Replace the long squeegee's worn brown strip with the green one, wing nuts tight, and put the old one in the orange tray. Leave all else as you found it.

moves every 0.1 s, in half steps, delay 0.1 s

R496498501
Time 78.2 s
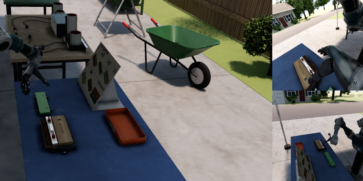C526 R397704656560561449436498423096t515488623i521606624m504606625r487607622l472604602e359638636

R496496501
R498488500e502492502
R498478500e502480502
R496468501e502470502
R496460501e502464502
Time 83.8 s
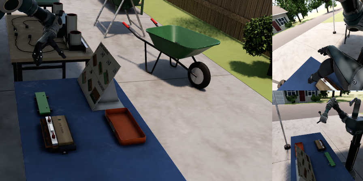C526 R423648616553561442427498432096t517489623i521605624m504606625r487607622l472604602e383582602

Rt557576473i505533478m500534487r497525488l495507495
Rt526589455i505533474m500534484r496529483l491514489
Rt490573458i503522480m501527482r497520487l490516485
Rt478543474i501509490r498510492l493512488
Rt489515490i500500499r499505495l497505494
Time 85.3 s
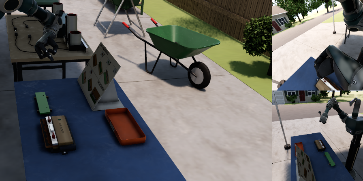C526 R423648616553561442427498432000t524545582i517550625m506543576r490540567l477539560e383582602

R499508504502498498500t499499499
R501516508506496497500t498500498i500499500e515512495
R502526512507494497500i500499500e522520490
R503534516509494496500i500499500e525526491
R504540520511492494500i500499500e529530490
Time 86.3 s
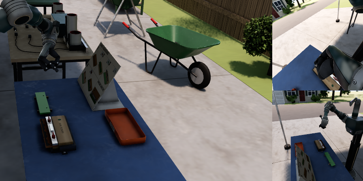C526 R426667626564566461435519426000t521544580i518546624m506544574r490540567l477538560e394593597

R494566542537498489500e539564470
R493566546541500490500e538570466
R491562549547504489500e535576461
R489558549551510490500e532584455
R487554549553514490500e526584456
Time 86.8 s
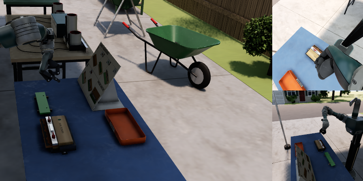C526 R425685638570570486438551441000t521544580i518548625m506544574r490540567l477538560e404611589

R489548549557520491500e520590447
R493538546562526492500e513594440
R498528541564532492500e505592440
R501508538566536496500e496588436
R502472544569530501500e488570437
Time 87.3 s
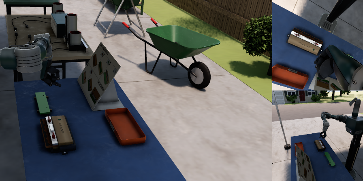C526 R424695651575566505434575492000t521544580i518548625m506544574r490540567l477538560e408634576

R505428550572520505500e484550440
R507392549572512505500
R509370537572508503500
R510360522573506500500
R506354509574506502500
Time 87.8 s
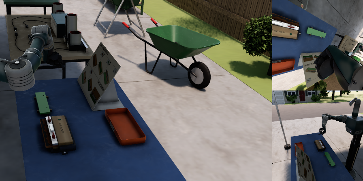C526 R427671663575557534434558548000t521544580i518548625m506544574r490540567l477538560e404645561

R500354498574504506500
R493356485574502506500e469560453
R483378477574498512500e465576456
R473442485565492530500
R467500496555488544500
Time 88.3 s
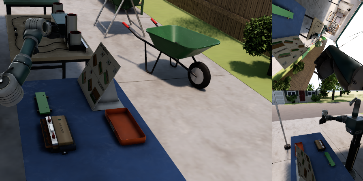C526 R426635661572531562433508574000t521544580i518548625m506544574r490540567l477538560e396654547

R474532501551490551500e456552462
R487534494547498556500e454544460
R501532485545506557500e452540462
R514534477541514555500e453532468
R529542470537522556500e453528468
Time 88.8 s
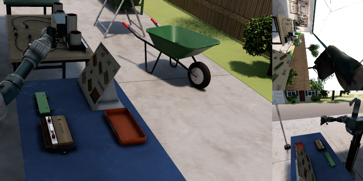C526 R422642658555531577444445562000t521544580i518548625m506544574r490540567l477538560e384666536

R538552464531528555500e454524470
R543562459525532554500
R544572455518536554500
R541582449514538552500e461502475
R537590446507538549500e461502475
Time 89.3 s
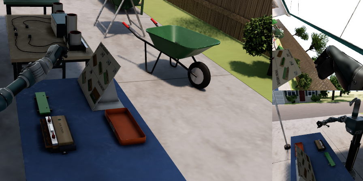C526 R434659646558542570498415553000t521544580i518548625m506544574r490540567l477538560e373670528

R528598444501538549500e465498478
R520602443496538545500e470492479
R511604441494536544500e472490481
R501600441491534540500e474488483
R491596443489530539500e477486484
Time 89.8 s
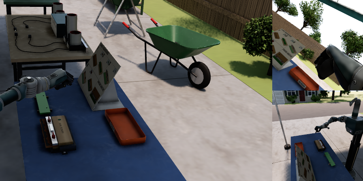C526 R440688629555567550551426544000t521544580i518548625m506544574r490540567l477538560e364670522

R484590448487526537500e481484485
R480582451486524533500e486484488
R477574454485522529500e488486490
R474564458487518527500e490486492
R475554464488514523500e490486492
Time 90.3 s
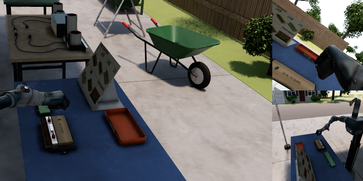C526 R435711615540587530579451536000t521544580i518548625m506544574r490540567l477538560e359667519

R476544470489512518500e493488493
R479534477491510516500e497490496
R483524485494506511500e497492496
R490512492497504507500e497492496
R493504497e500494500
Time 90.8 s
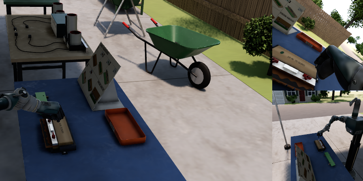C526 R430721607529594520588466532000t521544580i518548625m506544574r490540567l477538560e357665518

R496500501498500500500e500494498
Re500496498
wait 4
R496498503
hold
hold
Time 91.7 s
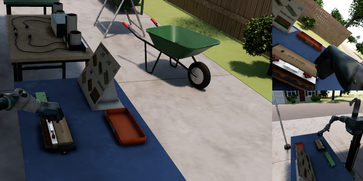C526 R429722607528594520589467532000t521544580i518548625m506544574r490540567l477538560e357665518

R498502502
R498520502
R499542504
R499556504
R499560504500502500500
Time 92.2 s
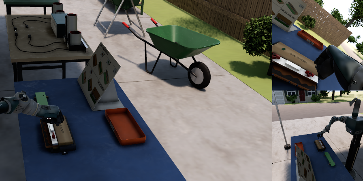C526 R429728607528594520589467532000t521544580i518548625m506544574r490540567l477538560e357669518

R498552502
R498540502
R498520502
hold
hold
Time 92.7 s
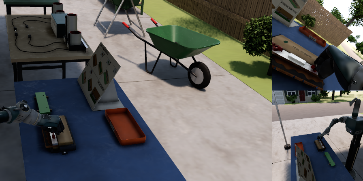C526 R430738608528594519589467531000t521544580i518548625m506544574r490540567l477538560e354679521

R496500501
hold
R498502500
R498502502
R498504502
hold
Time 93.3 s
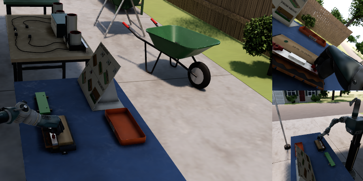C526 R430739608528594519589467531000t521544580i518548625m506544574r490540567l477538560e354679521

R498504500
hold
R498504500
hold
R496504503
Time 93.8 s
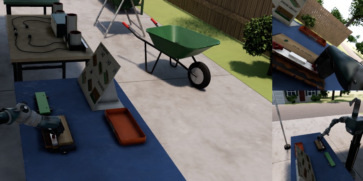C526 R430740608528594519589467531000t521544580i518548625m506544574r490540567l477538560e354680522

R496504503
R498504500
R498498500
Ri499500500
hold
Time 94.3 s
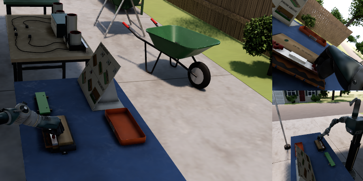C526 R429740608528594519589467531000t521544580i518548625m506544574r490540567l477538560e353680522

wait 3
R498498500
R494496499
R487496505
R478496510
R471498510
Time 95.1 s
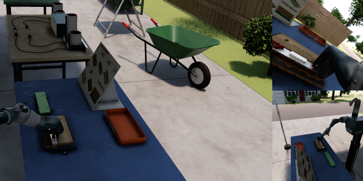C526 R429740608528594519589467531000t521544580i517548625m506544574r490540567l477538560e353680521

R470498504
R474500493
R475500486
R480500481i501496499
R487500476500498500500
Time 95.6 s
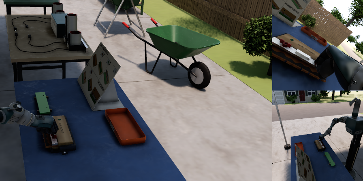C526 R422740607528594519589467531000t521544580i517551626m506544574r490540567l477538560e350678519

R497500474i501495498
R505500475500500500500i500495498
R514498477i500497499
R521498482
R524500489
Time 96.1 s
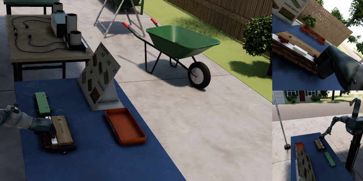C526 R422740601528594520589467532000t521544580i518544623m506544574r490540567l477538560e350671516

R528498497i499502501
R526498507
R523498516
R517500523
R509500527i499503501
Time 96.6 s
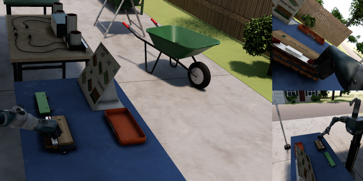C526 R428740600528594520589467531000t521544580i518544623m506544574r490540567l477538560e352673518

R500498531i499503501
R493498530i499504501
R485498527i499504501
R476500523i499504501
R470500516i499504501
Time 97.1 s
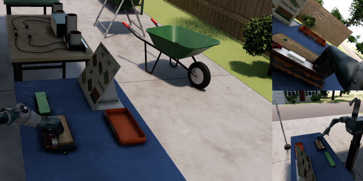C526 R429740607528594520589467531000t521544580i517546624m506544574r490540567l477538560e353679521

R467500506i499505501
R469500496
R471500489
R478500482e493468485
R484502479e497464484
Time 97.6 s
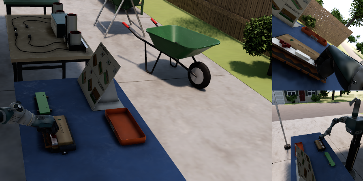C526 R423739607528594520589467531000t521544580i517550625m506544574r490540567l477538560e350678519

R493500475
R503500473i500499500
R513500473
R518500478
R524498487i500502501
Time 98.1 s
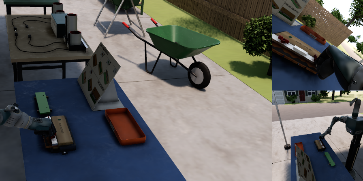C526 R422740601528594520589467531000t521544580i517547624m506544574r490540567l477538560e350670516

R528498497
R525500505i499503501
R523500512
R518498521
R513498526i499505502
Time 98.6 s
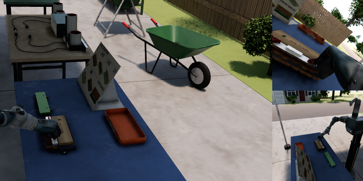C526 R428740600528594520589467531000t521544580i518546624m506544574r490540567l477538560e352672518

R504500530
R495500529
R485498527
R478500523
R473500517
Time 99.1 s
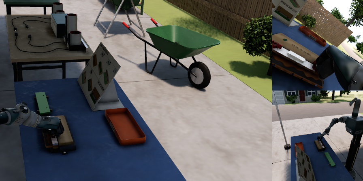C526 R429739607528594520589467531000t521544580i517549625m506544574r490540567l477538560e353678521

R469500510
R469500500i499500500
R472500491i500499500
R477502484i500498499
R484500479i500497499
